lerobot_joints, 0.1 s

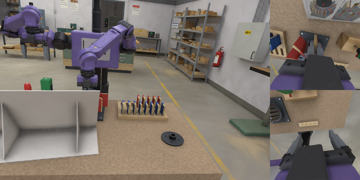R joints 147 80 58 125 -20 -132 94, 369 -318 289, 0 0 -100, 0 -100 0, 94. L joints 122 -13 34 64 -6 -73 60, 556 -30 130, 0 1 -100, -5 -100 -1, 11. Torso joints 781. Base. Camera 1401 19 515, -91 21 -36, 18 98 10
{"right_j1.pos": 147.5, "right_j2.pos": 79.8, "right_j3.pos": 57.8, "right_j4.pos": 125.2, "right_j5.pos": -19.9, "right_j6.pos": -132.0, "right_j7.pos": 93.6, "right_grip.pos": 100, "left_j1.pos": 121.6, "left_j2.pos": -12.9, "left_j3.pos": 34.4, "left_j4.pos": 64.1, "left_j5.pos": -5.5, "left_j6.pos": -73.5, "left_j7.pos": 60.0, "left_grip.pos": 12, "t1.pos": 781.3, "forward.pos": 0.0, "left.pos": 0.0, "turn_left.pos": 0.0}

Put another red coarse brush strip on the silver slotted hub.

{"right_j1.pos": 147.4, "right_j2.pos": 79.9, "right_j3.pos": 57.7, "right_j4.pos": 125.1, "right_j5.pos": -19.9, "right_j6.pos": -132.0, "right_j7.pos": 93.5, "right_grip.pos": 100, "left_j1.pos": 120.6, "left_j2.pos": -13.2, "left_j3.pos": 33.9, "left_j4.pos": 64.0, "left_j5.pos": -6.0, "left_j6.pos": -72.3, "left_j7.pos": 59.6, "left_grip.pos": 0, "t1.pos": 781.3, "forward.pos": 0.0, "left.pos": 0.0, "turn_left.pos": 0.0}
